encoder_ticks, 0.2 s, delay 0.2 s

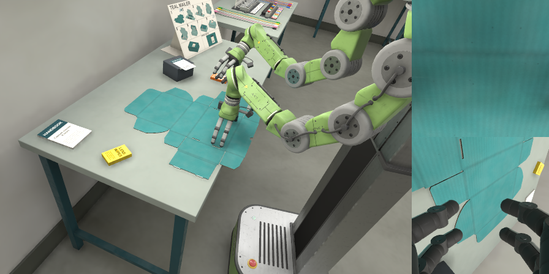R joints 47 -6 44 68 103 -137 -49, 480 -356 923, 46 60 -65, 17 67 73, 44, tips 18 -30 147, 18 30 147, -18 30 147, -18 -29 147. L joints -44 12 18 73 45 -127 -13, 407 -121 801, 0 0 -100, 21 98 0, 126, tips 18 94 133, 18 -94 133, -18 -94 133, -18 94 134. Torso joints 733. Base. Camera 431 765 1506, 4 -76 -65, -98 -17 13
2587,1978,2546,2821,3220,492,1496,44,18,-30,147,18,30,147,-18,30,147,-18,-29,147,1545,2181,2248,2875,2559,605,1902,126,18,94,133,18,-94,133,-18,-94,133,-18,94,134,733,0,0,2048

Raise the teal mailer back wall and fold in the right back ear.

2586,1979,2547,2821,3219,492,1498,44,18,-30,146,18,30,147,-18,30,147,-18,-30,147,1537,2064,2284,2963,2588,566,1936,126,19,94,133,18,-93,134,-18,-93,135,-18,92,135,732,0,0,2048
